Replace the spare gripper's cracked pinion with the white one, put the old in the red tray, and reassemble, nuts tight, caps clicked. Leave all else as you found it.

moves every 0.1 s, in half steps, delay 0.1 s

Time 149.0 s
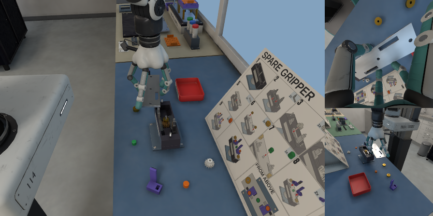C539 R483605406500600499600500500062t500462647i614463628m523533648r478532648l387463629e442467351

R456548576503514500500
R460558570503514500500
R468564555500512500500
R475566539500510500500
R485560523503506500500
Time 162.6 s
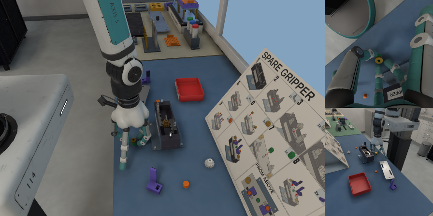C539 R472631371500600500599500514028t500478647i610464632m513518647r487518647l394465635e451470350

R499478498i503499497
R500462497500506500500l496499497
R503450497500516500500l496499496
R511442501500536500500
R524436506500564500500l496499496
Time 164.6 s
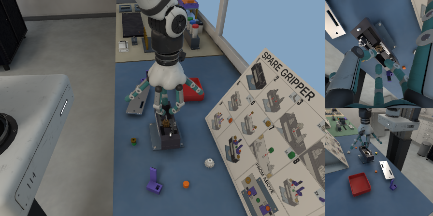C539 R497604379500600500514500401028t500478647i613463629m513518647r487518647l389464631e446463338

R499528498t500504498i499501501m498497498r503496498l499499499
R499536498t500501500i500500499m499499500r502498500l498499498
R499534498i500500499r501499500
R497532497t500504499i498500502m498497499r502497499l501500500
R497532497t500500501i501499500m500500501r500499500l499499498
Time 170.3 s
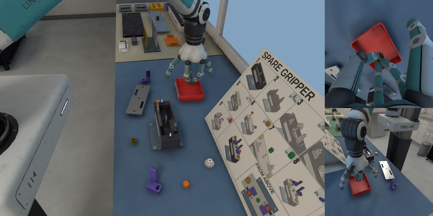C539 R523619441500600500513500401010t500487646i590471645m507511647r492510646l411471645e466504374

hold
R499500498
R496510498
R496524498
R494534499
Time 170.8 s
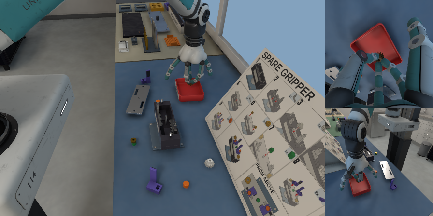C539 R523622441500600500513500401010t500487646i591471645m507511647r492510646l410471645e466505374

R496536498
R496530498
R497522497
R499510498
hold
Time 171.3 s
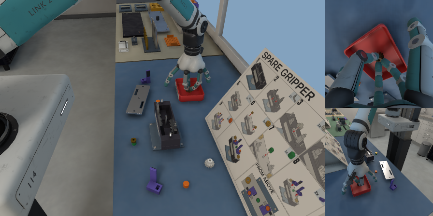C539 R523629441501600500513500401010t500487646i591471645m507511646r492510646l410471645e467509376

hold
Rt500504498m498498499
Rt500501499m499499499r501499499
Rt500499500m500501500r500501500
Rm501501500
Rm501501500r499501500
Rt500499499m501501500r499501500
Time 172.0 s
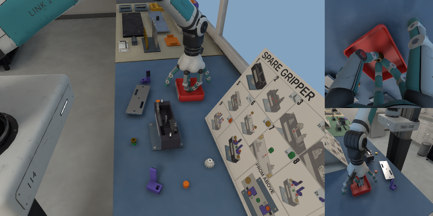C539 R523629441501600500513500401012t500485646i591471645m508511646r492510646l410471645e467510376

Rt500497499m502503500r497503500
Rt500495500m504505501r496505501
Rt500497501m504506501r496505501
Rt500499500
R497496497i507498496m502502500r500501500l493497496
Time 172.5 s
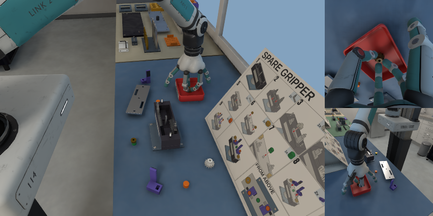C539 R522630441501600500513500401022t500481646i591471645m511516646r488515646l410471645e467510376

R499482498t500499500i513496492m500499500l487496492
R499468498i513495492m500499500l487496492
R499458498t500499501i512496491l487496491
R497456497500498500500i509497492l490497492
R498458486500496500500i506498494l492497493
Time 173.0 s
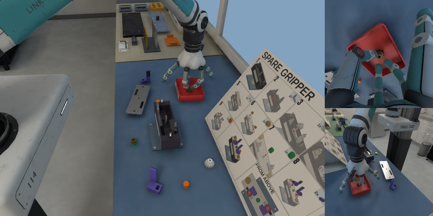C539 R522623441501600500514500401024t500480646i606466635m512516646r488516646l394466635e466505374

R501462470500492500500
R502464446500486500500i506498494
R502464425500480500500
R504464408500474500500
R505466400498468501500i505498495
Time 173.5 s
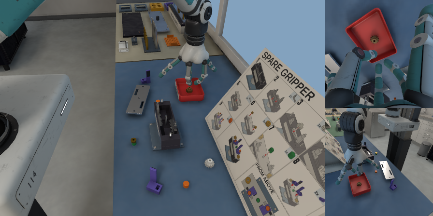C539 R523614428501600500526500403024t500480647i608465634m512516646r488516646l388464630e465491365

R505470397498464501500
R505472397500462500500
R507474396500458500500i502499498
R505478394498456501500
R505482394498456501500
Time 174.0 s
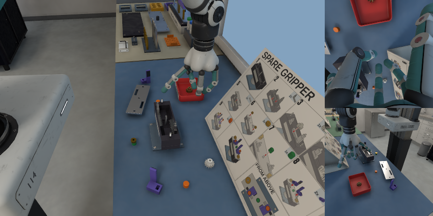C539 R525607401500600501558500419024t500480647i608465633m512516646r488516646l388464630e463478350

R505486394500458500500
R505490394499458498500
R505496394497458500500
R505504394497458500500
R507514396500462500500
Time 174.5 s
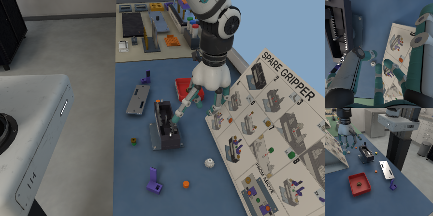C539 R527605373500600500585500447024t500480647i608465634m512516646r488516646l388464630e462471337

R506528404500466500500
R503542414498470501500
R503554438497476500500
R502558462499484498500
R499550483499490498500
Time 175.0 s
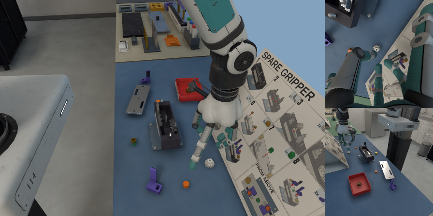C539 R529615351500600500596500473024t500480647i608465634m512516646r488516646l388464629e469474331

R498536494
R499518498500498500500
hold
hold
hold
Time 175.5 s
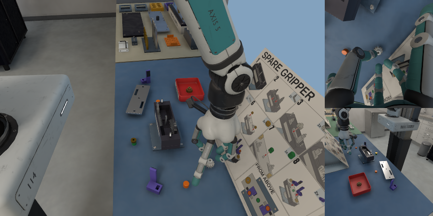C539 R529622350500600500597500476024t500480647i608465634m512516646r488516646l388464629e472477331

R496512498
R493526498
R496530498
R499526498502500499500
R497520497
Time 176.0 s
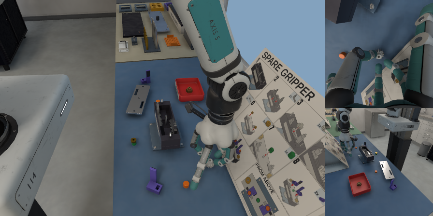C539 R528628350500600500597500476024t500480647i608465634m512516646r488516646l388464629e475480333

R497512497
hold
hold
hold
Rt500504500i505499495m498497500r502498500
Rt500505500m498496500r503497500
